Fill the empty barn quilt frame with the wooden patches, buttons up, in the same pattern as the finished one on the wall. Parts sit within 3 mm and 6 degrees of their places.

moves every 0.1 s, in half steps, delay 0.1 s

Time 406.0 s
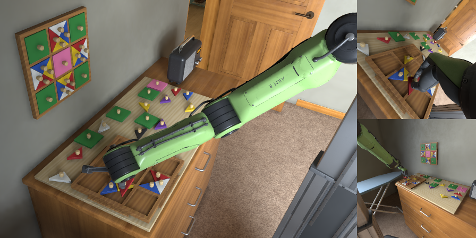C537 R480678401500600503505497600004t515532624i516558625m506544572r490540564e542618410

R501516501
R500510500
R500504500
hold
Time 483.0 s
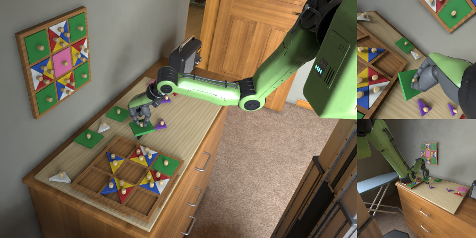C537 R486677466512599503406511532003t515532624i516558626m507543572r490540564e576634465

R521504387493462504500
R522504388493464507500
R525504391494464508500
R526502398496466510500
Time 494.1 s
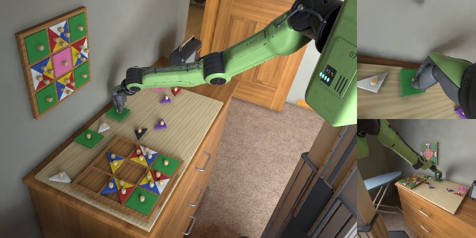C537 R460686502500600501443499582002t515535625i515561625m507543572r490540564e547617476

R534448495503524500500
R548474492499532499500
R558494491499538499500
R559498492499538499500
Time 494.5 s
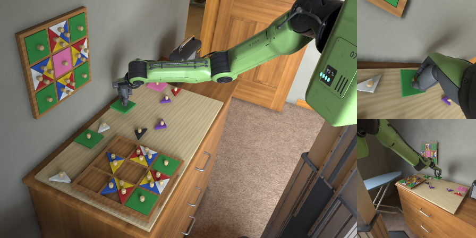C537 R467678501500600503455497590002t515535624i515561625m507543572r490540564e552617479

R561498493500538500500
R558498493501536501500
R550500493501530501500
R540500495503522500500
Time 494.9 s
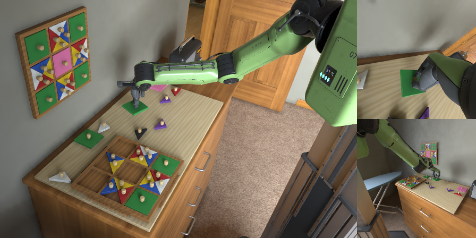C537 R479677499500600503481497598002t515535624i515561625m507543572r490540564e557619482

R527500496501516499500
R517500497501510499500
hold
R503500500500502500500
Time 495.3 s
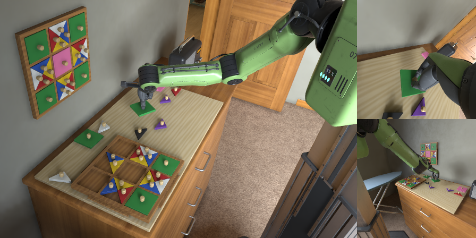C537 R485677499501600504493496600002t515535624i515561625m507543572r490540564e560620482

hold
hold
B500500501
B500500507
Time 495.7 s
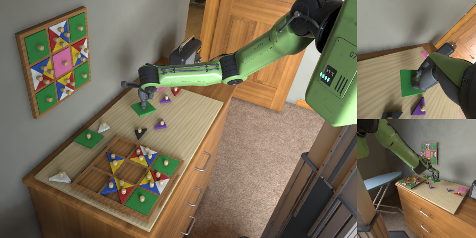C537 R486678499501600504494496600002t515535624i515561625m507543572r490540564e560620483

B500500520
B500500535
R499498496 B500500549
B500500560
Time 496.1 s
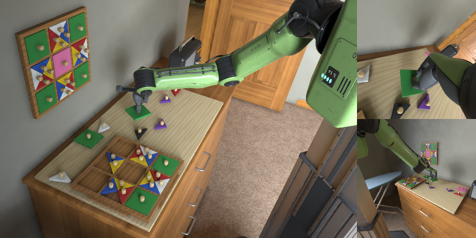C537 R480678490500600504488496599002t515535624i515561625m507543572r490540564e556620479

R499498496500498500500 B500500570
B500500576
B500500579
B500500579
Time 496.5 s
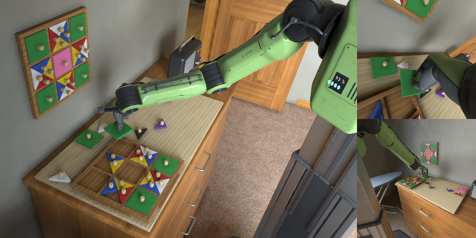C537 R464677454500600503465497593002t515535624i515561625m507543572r490540564e540620461

B500500576
B500500570
B500500562
B500500551
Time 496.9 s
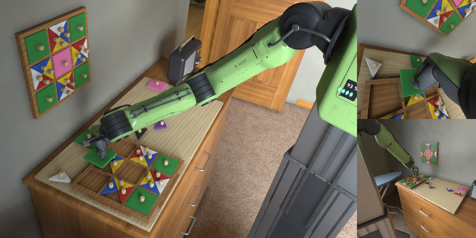C537 R457677425499600504448496585002t515535624i515561625m507543572r490540564e532620447

R501500501 B500500538
R500500503 B501500524
R500500503
R500500503
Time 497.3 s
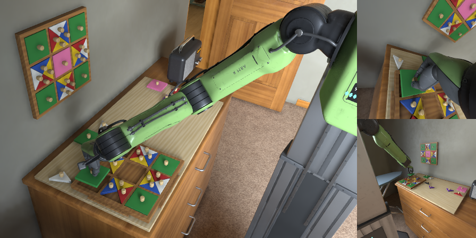C537 R456677408498600504440496580002t515535624i515561625m507543572r490540564e527620436

hold
hold
hold
hold
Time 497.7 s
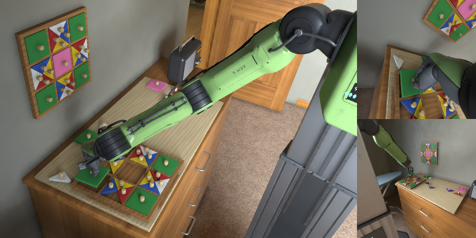C537 R456677409498600504440496580002t515535624i515561625m507543572r490540564e527620436

R500500500500500500500
R501500504500502500500
R501502510501506501500
R501508513500508500500
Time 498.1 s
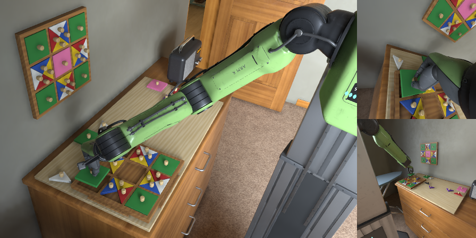C537 R456678410498600504442496581002t515535624i515561625m507543572r490540564e527620436

R501516513500508500500
R501518507
R500514503
hold
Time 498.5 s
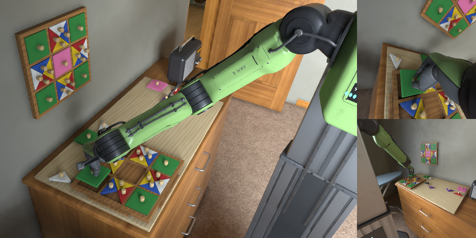C537 R456681411498600504444496583002t515535624i515561625m507543572r490540564e528620436

R501502499500500500500
hold
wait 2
R499508499499498501500
R500516497497496503500
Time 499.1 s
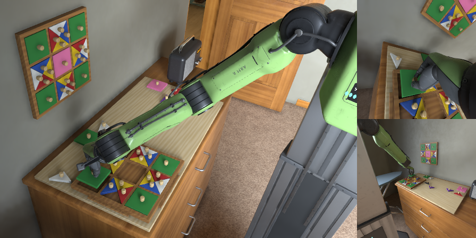C537 R456681411499600503444496583002t515535624i515561625m507543572r490540564e528621435

R501522499496498501500
R501522501
R500518500497500500500
R499514499
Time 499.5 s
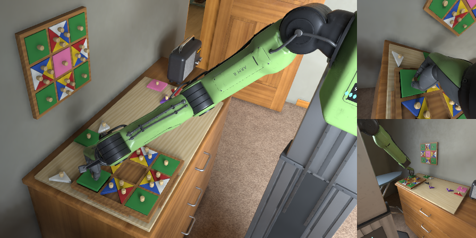C537 R456685411498600501443498582002t515535624i515561625m507543572r490540564e529621435

R500508500
R500504500
R500502500500500500500
hold
